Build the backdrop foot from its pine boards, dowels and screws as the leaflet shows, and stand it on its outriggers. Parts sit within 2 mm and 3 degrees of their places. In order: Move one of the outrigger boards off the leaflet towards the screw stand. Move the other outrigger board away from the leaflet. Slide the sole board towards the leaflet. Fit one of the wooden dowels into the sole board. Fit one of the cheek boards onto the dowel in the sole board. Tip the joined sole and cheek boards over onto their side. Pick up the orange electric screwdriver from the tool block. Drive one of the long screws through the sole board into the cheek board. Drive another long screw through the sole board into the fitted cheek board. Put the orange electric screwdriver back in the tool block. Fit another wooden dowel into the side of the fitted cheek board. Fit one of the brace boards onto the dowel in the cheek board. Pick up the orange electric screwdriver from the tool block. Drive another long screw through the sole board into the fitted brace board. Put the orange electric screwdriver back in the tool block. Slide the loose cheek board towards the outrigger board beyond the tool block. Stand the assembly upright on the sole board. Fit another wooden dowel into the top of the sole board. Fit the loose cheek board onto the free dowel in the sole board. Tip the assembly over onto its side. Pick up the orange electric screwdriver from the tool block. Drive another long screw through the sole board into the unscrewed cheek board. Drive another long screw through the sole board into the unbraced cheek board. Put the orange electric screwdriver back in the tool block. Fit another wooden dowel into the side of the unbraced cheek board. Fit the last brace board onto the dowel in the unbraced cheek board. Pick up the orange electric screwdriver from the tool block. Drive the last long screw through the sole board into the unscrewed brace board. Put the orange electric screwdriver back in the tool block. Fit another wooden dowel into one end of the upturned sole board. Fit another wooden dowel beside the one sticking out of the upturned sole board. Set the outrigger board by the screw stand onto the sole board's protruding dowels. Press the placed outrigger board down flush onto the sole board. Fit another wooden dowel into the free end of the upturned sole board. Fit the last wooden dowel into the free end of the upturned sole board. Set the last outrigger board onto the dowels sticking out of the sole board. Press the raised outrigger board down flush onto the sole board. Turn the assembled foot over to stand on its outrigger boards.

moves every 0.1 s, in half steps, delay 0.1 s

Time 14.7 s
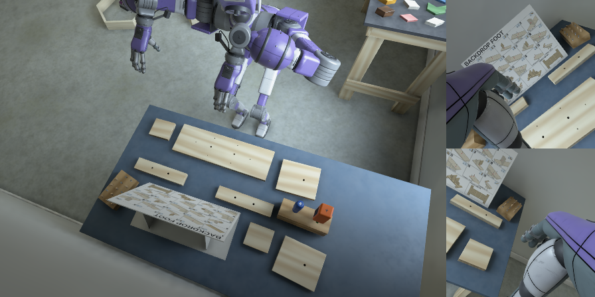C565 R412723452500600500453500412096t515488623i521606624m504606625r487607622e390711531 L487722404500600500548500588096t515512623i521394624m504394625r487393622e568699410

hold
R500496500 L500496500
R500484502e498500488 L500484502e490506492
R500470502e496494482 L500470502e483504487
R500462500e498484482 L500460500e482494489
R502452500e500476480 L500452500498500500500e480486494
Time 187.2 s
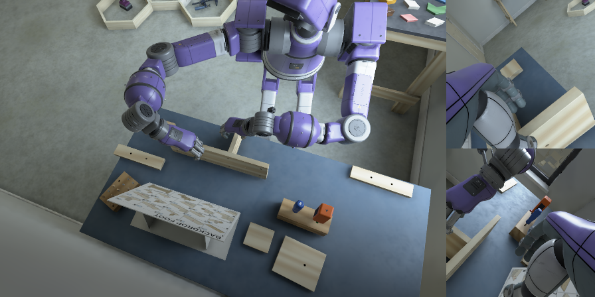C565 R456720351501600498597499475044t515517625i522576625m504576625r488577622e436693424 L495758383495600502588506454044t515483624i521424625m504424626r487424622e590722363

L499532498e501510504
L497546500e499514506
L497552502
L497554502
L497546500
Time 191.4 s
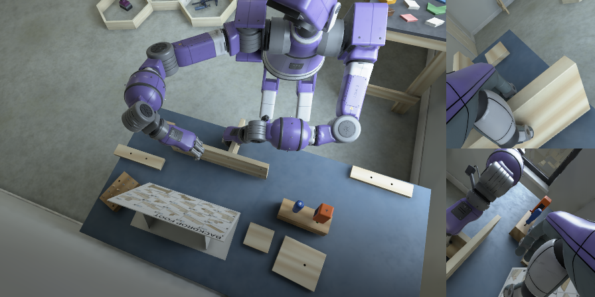C565 R456720351501600498597499475044t515517625i522576625m504576625r488577622e436693424 L493777384503600499589497454014t515470624i521440626m504441625r488443621e585727367

L498502501498500494500i499508497r500501500
Lt497482494i499509497m500503499
L500500500498502497500t498480493
Lt498478492i500511496m500504498r500502499
Lr500503499
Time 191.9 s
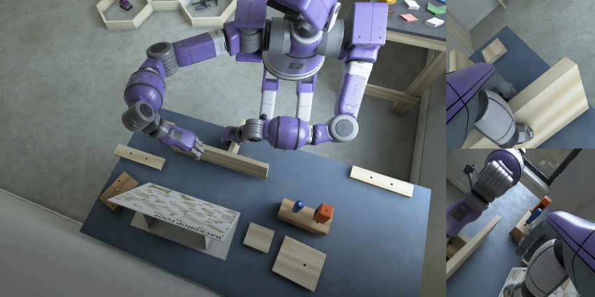C565 R456720351501600498597499475044t515517625i522576625m504576625r488577622e436693424 L493777384507600497588493454014t515470624i520440625m504441626r488443622e584726367

Lt498477492m500505498
Lt499475491i500513496
L498500501t499475490
L498500501500500497500t499476491r501503499
L498502501498500494500t498479492i499512496
L498502501497500492500t498480493i499511496m500504498
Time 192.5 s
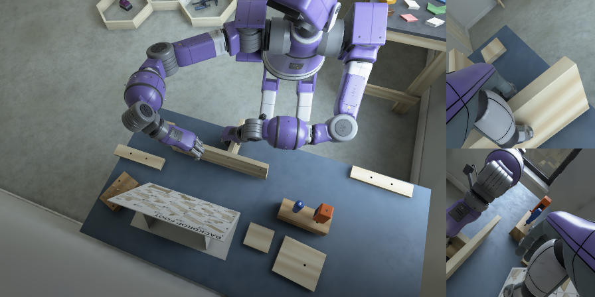C565 R456720351501600498597499475044t515517625i522576625m504576625r488577622e436693424 L493777384508600497588492454014t515469624i522440626m504441625r488443621e582726367

L498502501498500494500t498482494i499510497m500504499
L498502501499500496500t497483494i499509497m500503499r500502499
hold
Lt498484495i500508497
Lt498482494
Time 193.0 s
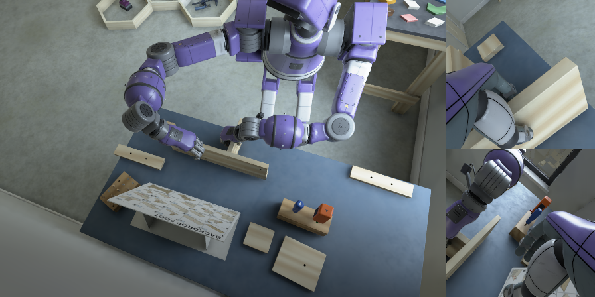C565 R456720351501600498597499475044t515517625i522576625m504576625r488577622e436693424 L493777384512599496588488454014t514470624i521440625m504441625r488443621e581725367

Lt499479493i500510497
Lt499477491i500511496m501504498
L500500500499500498500t499476491
L500502500498500497500
L498502501498502494500t500474490i499513495m500505498r500503499
L498502501498502494500t500473489i499514495
L498502501498500494500
L498502501t500474490
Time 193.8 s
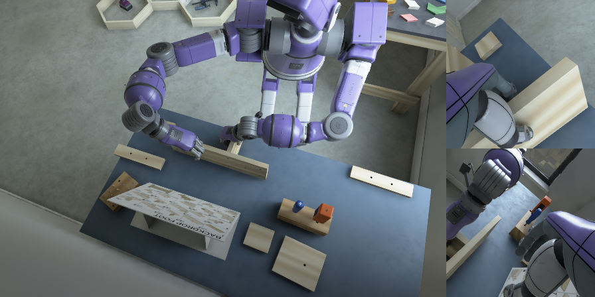C565 R456720351501600498597499475044t515517625i522576625m504576625r488577622e436693424 L493777384515599494588484454014t515469624i521440625m504441625r487443621e579724368

L498502501499500496500
Lt500475491i499513496
Lt500476491i499512496m500504499
Lt499477492i499511496
Lt499480493i500510497
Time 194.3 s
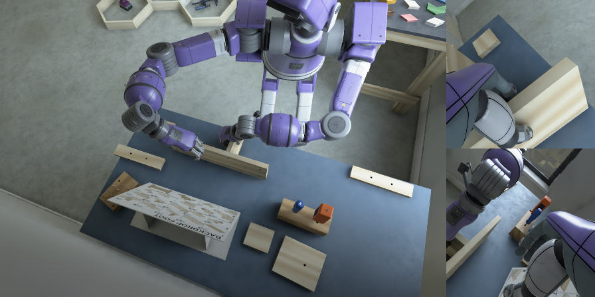C565 R456720351501600498597499475044t515517625i522576625m504576625r488577622e436693424 L492777384517598493587482455014t514469624i521440625m504441625r487443621e577723368

L500502500501500502500t499481494m500503499
L502502499501500504500i500509497
L504500499503500508500t499482494r501502499
L506500498506500511500t499483494i499508497
L504500499503500510500t499481494i499509497
L503500500502500506500t500479492i499511496m500504498
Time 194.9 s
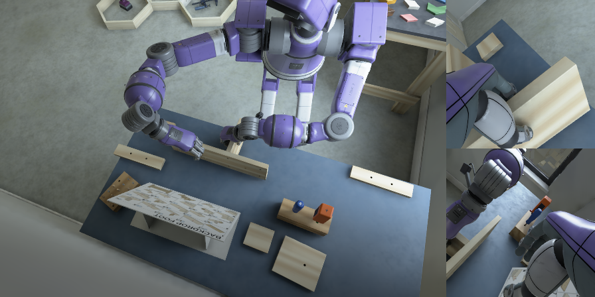C565 R456720351501600498597499475044t515517625i522576625m504576625r488577622e436693424 L493777384512599496588488454014t515469624i521440626m504441626r488442621e581725367

L500500500502500503500t501475491i499514495m500506498r500504498
Lt501475490
Lt501474490i500515495m501507498
Lt501475490
Lt500477491i500514495m501506497
L502500499500500503500t500479492i499513495r500503499
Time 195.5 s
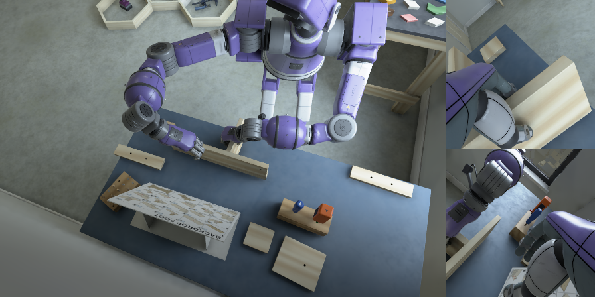C565 R456720351501600498597499475044t515517625i522576625m504576625r488577622e436693424 L493777384508600497589491454013t515468624i522439626m504440626r488442621e583726367

L502500499501500504500t500481493i499512496m500505498
L503500498503500508500i499511496
L504500499503502510500t500480493i499512496
L504500499503502510500
L502500499503500508500
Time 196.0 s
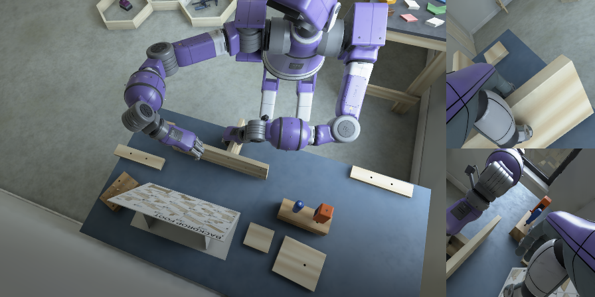C565 R456720351501600498597499475044t515517625i522576625m504576625r488577622e436693424 L494777384501600499589499454014t515468624i521439626m504440626r487441622e587729367

L500500500
hold
Lt500480493i499513495m500506497r501505498
hold
hold
Lt500477492i500515495m501507497
Lt501476491i500516494
hold
hold
Lt500477491i498515494
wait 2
L500500500t500486496i500509497m500504498r500503499
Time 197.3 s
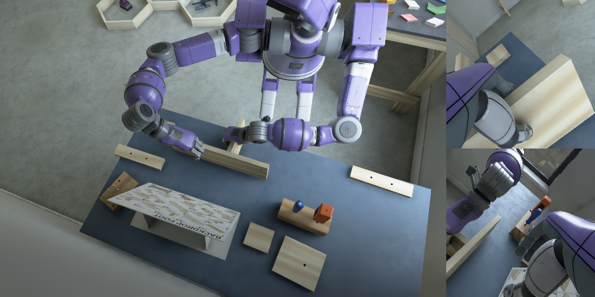C565 R456720351501600498597499475044t515517625i522576625m504576625r488577622e436693424 L494777384500600500589500454014t515468624i521438626m505440626r487441622e588729367

Lt500498500i501502500m500501500r500501500
Lt500501500i501499500m500499500r500499500
Lt500501500i500499500m500498500r500498500
Lt500501500i500498500m500498500r500497500
Lt500502500i500498500m500497500r500497500
Lt500508500i500492500m500492500r500491500
Lt500513500i500488499m500487499r500488500
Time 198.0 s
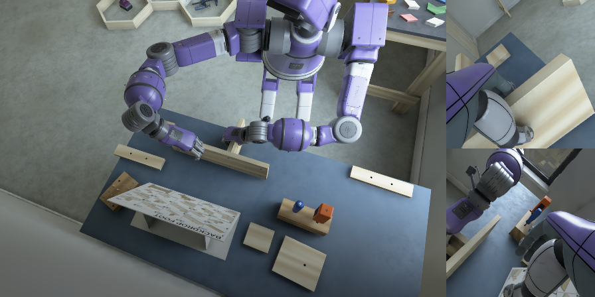C565 R456720351501600498597499475044t515517625i522576625m504576625r488577622e436693424 L494777384499600500589500454020t515471624i522435626m505436626r487438622e588729367

Lt500510500m500489499r500487500
hold
Li499498500
Lm499499500
hold
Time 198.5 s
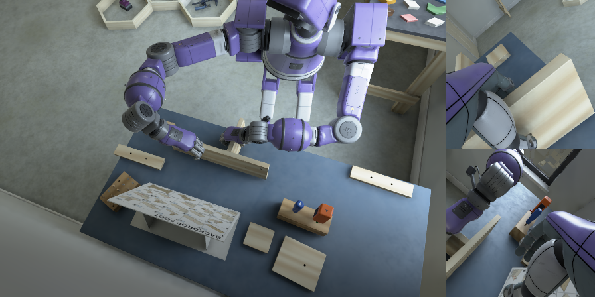C565 R456720351501600498597499475044t515517625i522576625m504576625r488577622e436693424 L494777384499600500589501454044t515483624i521424625m504423625r487423622e588729367

hold
L500498500
L500490500
L500476500e499482493
L500458500e499472488
L500444500
L500436500
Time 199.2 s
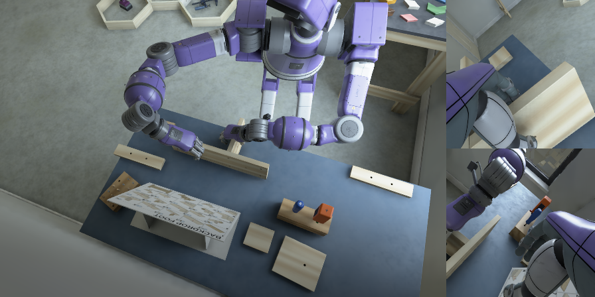C565 R456720351501600498597499475044t515517625i522576625m504576625r488577622e436693424 L494772384499600500589500454044t515483624i521424625m504423625r487423622e588726366

L500440500
L500458500
L500474500
L500488500
hold
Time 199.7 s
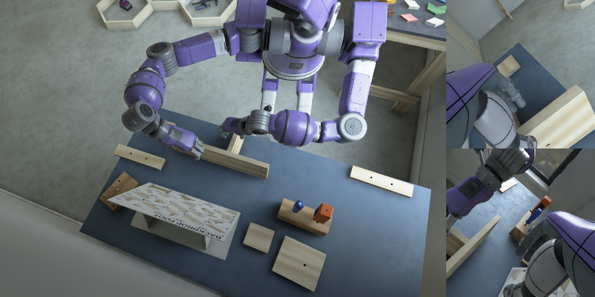C565 R456720351501600498597499475044t515517625i522576625m504576625r488577622e436693424 L494758384499600500589501454044t515483624i521424625m504423625r487423622e587719364

hold
L498488501499500498500
L497476502499502496500
L495482504498502494500e486472495
L496498505497502492500e486470495
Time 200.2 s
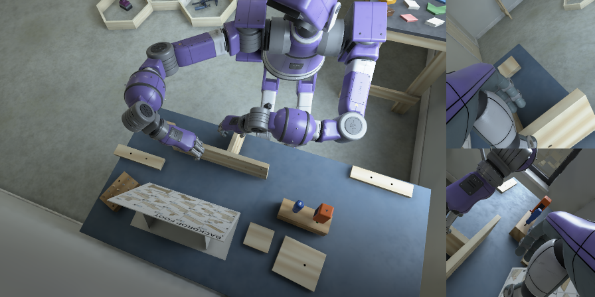C565 R456720351501600498597499475044t515517625i522576625m504576625r488577622e436693424 L493756384501600500588499453044t515483624i521424625m504423625r487423622e586718363

L497514502498502494500e488478497
L497524502499502496500e493494501
L498518501e497502502
hold
hold
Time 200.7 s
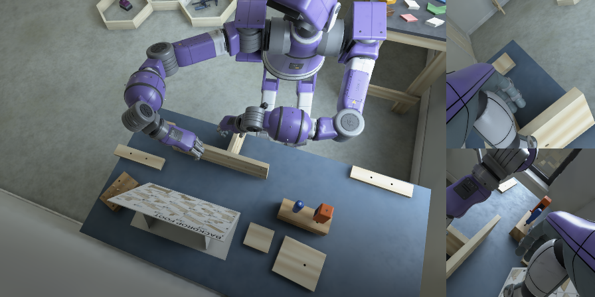C565 R456720351501600498597499475044t515517625i522576625m504576625r488577622e436693424 L493758385506600498587494452044t515483624i521424625m504423625r487423622e583713363

hold
L500508500
L502518499
L502534499
L502546499
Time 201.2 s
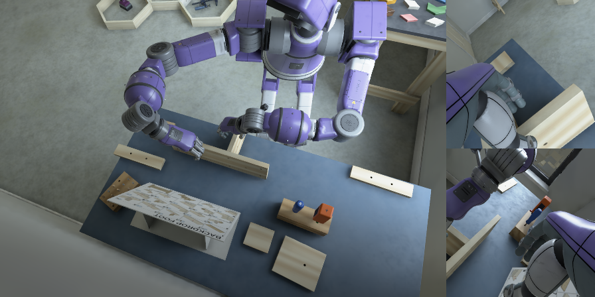C565 R456720351501600498597499475044t515517625i522576625m504576625r488577622e436693424 L493761384506600498587494452044t515483624i521424625m504423625r487423622e583715363

L503552500
L504552499
L503546498
L502536499
L500524500
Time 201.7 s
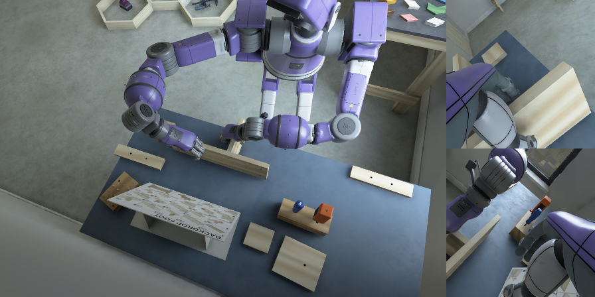C565 R456720351501600498597499475044t515517625i522576625m504576625r488577622e436693424 L494775384506600498587494452044t515483624i521424625m504423625r487423622e584723366

L500514500
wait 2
L500500500
hold
Lt500497500i500503500m500503500r500503500
Lt500492500i500508500m500508500r500509500
Lt500489500i500512500m500512500r500512500
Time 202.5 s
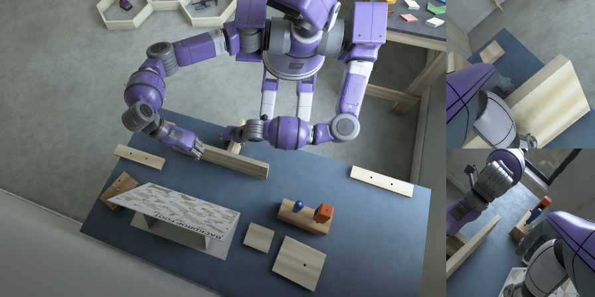C565 R456720351501600498597499475044t515517625i522576625m504576625r488577622e436693424 L494777384506600498587494452041t515481624i521425625m504425625r487425622e584724366

Lt500489500i500512500m500512500r500513500
Lt500490500i500505500m500505500r500506500
Lt500498500i500506500m500505500r500505500
Lt500502500i500502500m500501500r500504500
Lt502483494i500513496m501506498r500505500
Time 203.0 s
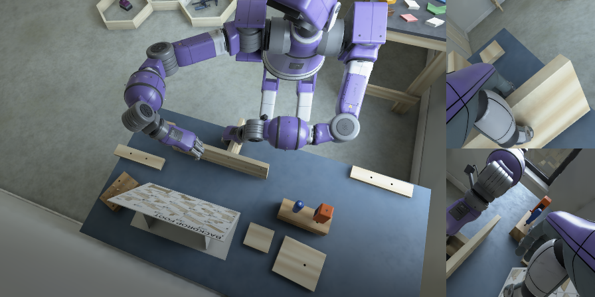C565 R456720351501600498597499475044t515517625i522576625m504576625r488577622e436693424 L494777384506600498587494452017t515469624i521436626m504437625r487438622e584724366

Lt505462482i499522490m501511495
Lt507452471i499529485m501514493
Lt506455472r501508497
L500500500t506455472i499530485m500515493r501510496
Lt505458476i500528487m500514494r501509496
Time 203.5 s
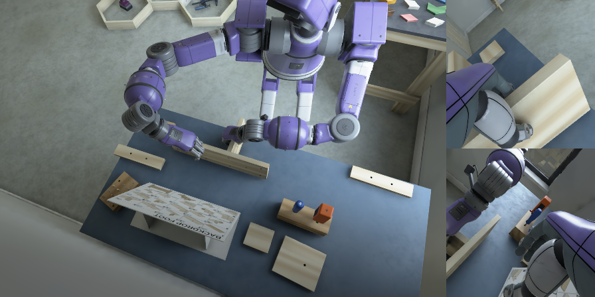C565 R456720351501600498597499475044t515517625i522576625m504576625r488577622e436693424 L494777384505600498587494452012t516467623i520439625m504440625r487442622e584724366

Lt504463480i499525489m501512495r501508497
Lt503468485i499521491m501510496r501506497
Lt501474490i499517494m501507497r501505498
L502500499501500502500t500481493i499514495m500505498r501504498
L502500499501500504500t500483494i500512496
L503500498502498506500t500485495i500511496m500504498r500503499
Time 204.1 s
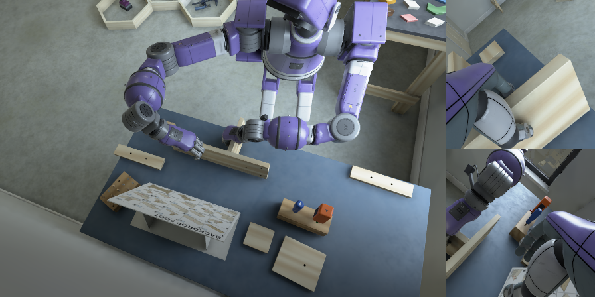C565 R456720351501600498597499475044t515517625i522576625m504576625r488577622e436693424 L494777384505600498587495452013t516468624i520439625m504440625r488443622e585724366

L503500498503498508500t500483494i500512496
L502500499503500508500t501477491i500515494m500506497
L502500499502500506500t502471488i499519493m501508497r501505498e510500497
Lt502467485i499521491m501509496r501506498
L500500500t502466484i499522491m501510496r501506497
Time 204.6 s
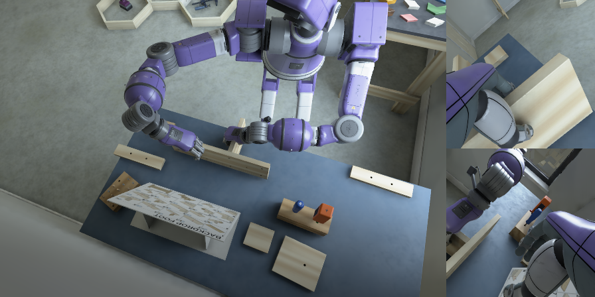C565 R456720351501600498597499475044t515517625i522576625m504576625r488577622e436693424 L494777384499600500588501452013t516468624i521439625m504440625r487442622e588726365

Lt502467485
Lt501468486i498521492m500509496
Lt501472488i498518492m500508496r500505498
L500500500500500503500t500474490i497517493m500507497r500504498
L500500500501500504500t499477491i497515494m500506497r501503499
L502500499503500508500t499479493i499514495m500505498
L503500498503500508500
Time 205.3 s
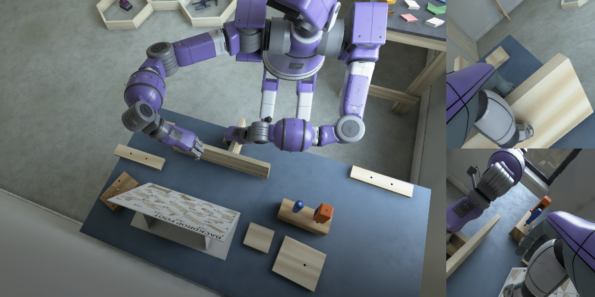C565 R456720351501600498597499475044t515517625i522576625m504576625r488577622e436693424 L494777384498600501588502452013t516468624i521439625m504441625r487443622e589726365

L503500498502500506500
L502500499502500506500
hold
Lt499478492i498515494m500506497
Lt500477491i498516494m500507497
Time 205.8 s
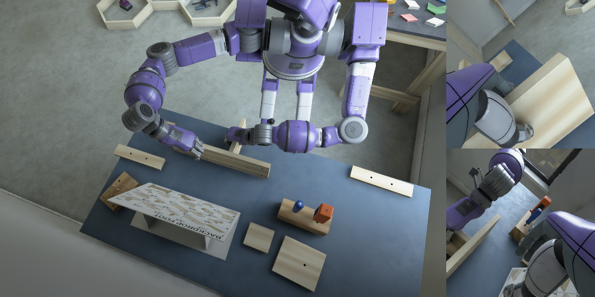C565 R456720351501600498597499475044t515517625i522576625m504576625r488577622e436693424 L495777384493600503588508452013t516468624i521439626m504440625r488442622e592728366

hold
Lt500474489i500517493r500505498
L500500500501500502500i500518493m501508496
L500500500502500503500
L502500499501500504500
L502500499501500504500
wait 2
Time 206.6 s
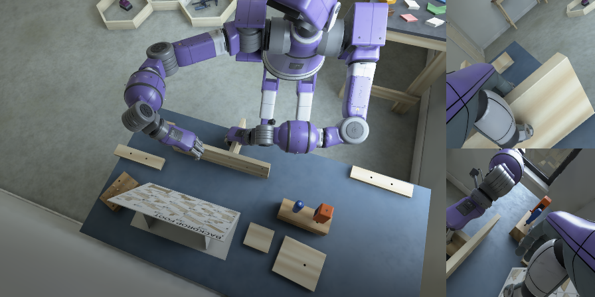C565 R456720351501600498597499475044t515517625i522576625m504576625r488577622e436693424 L495777384490599504587510452013t516467624i522439626m504440625r488442622e593729366

Lt499475490
hold
hold
L500502500500500500500t499476491i498517493
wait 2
Lt499482494i500513496m500506498r500503499
L500500500500500500500t500494498i500504499m500502499r500501500
Lt500501500i500499500m500499500r500499500
Lt500501500i500499500m500499500r500499500
L500502500t500501500i500498500m500498500r500498500
Lt500502500i500498500m500498500r500497500
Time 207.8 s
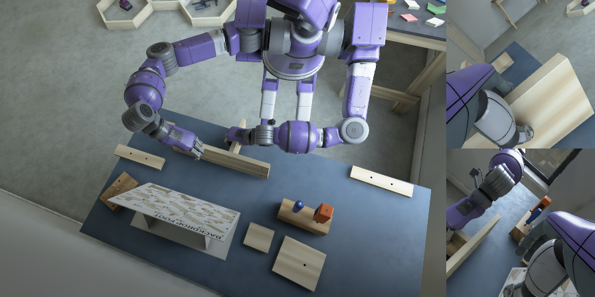C565 R456720351501600498597499475044t515517625i522576625m504576625r488577622e436693424 L495777384490599503587510452017t516470624i521437626m504439625r487441622e593729366

Lt500505500i500494500m500494500r500493500
Lt500511500i500490499m500489500r501489499
Lt500511501i500489500m500488500r501488500
Li500493500m500491500r500489500
Li500497500
